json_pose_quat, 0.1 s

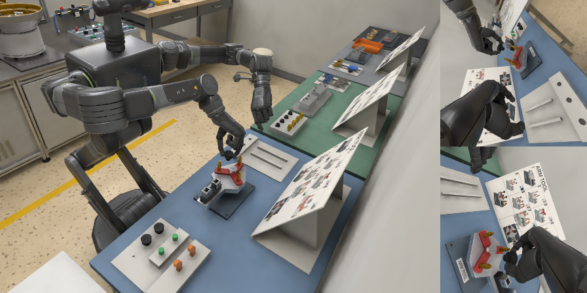R 501 12 1023, 16 -32 -93, 89 46 -1, 13, tips 15 27 124, 15 64 126, 7 45 63, -10 42 56, -22 42 51. L 489 263 1004, 41 11 -91, -26 97 0, 29, tips 15 -16 125, 15 -77 125, 7 -43 74, -10 -40 66, -22 -39 59. Base. Camera 847 -593 1613, -42 66 -63, 81 58 7
{"right": {"position": [0.501, 0.012, 1.023], "rotation": [0.153, 0.509, 0.842, -0.096], "gripper": 0.013, "thumb": [0.015, 0.027, 0.124], "index": [0.015, 0.064, 0.126], "middle": [0.007, 0.045, 0.063], "ring": [-0.010, 0.042, 0.056], "little": [-0.022, 0.042, 0.051]}, "left": {"position": [0.489, 0.263, 1.004], "rotation": [0.214, -0.126, 0.968, 0.028], "gripper": 0.029, "thumb": [0.015, -0.016, 0.125], "index": [0.015, -0.077, 0.125], "middle": [0.007, -0.043, 0.074], "ring": [-0.010, -0.040, 0.066], "little": [-0.022, -0.039, 0.059]}, "base": [0.000, 0.000, 0.000]}

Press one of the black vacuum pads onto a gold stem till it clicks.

{"right": {"position": [0.509, 0.057, 1.018], "rotation": [0.154, 0.509, 0.842, -0.092], "gripper": 0.000, "thumb": [0.016, 0.038, 0.121], "index": [0.017, 0.052, 0.122], "middle": [0.007, 0.044, 0.063], "ring": [-0.011, 0.042, 0.057]}, "left": {"position": [0.490, 0.263, 1.004], "gripper": 0.030, "index": [0.015, -0.078, 0.125], "middle": [0.006, -0.044, 0.075], "little": [-0.021, -0.039, 0.059]}, "base": [0.000, 0.000, 0.001]}
